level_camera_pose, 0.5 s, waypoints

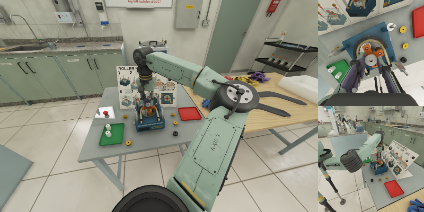R -62 374 473, 0 100 0, 97 0 -23, 31. Base. Camera 1310, 0 65 76, 100 0 0
R484594368500600500597500477031 B500500500

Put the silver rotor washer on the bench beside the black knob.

R504583362500600500597500477025
